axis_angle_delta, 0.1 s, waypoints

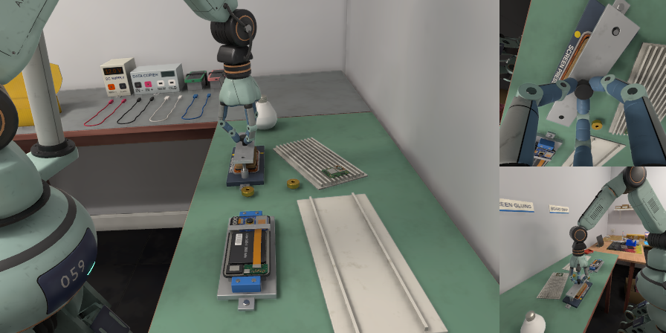R 296 378 80, -1 3 -100, 98 18 0, 16, tips 0 -16 145, 16 9 146, -13 8 145. Base. Camera 531 -441 430, -24 86 -45, 97 23 -8

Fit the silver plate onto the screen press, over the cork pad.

position: 0.1 -0.1 -0.3; rotation: 0.96 0.28 -0.02 1.9; gripper: 0.1; thumb: 0.0 2.3 -1.4; index: -3.1 -1.7 -2.3; middle: 2.8 -1.7 -2.2
base: 0.0 0.0 0.0
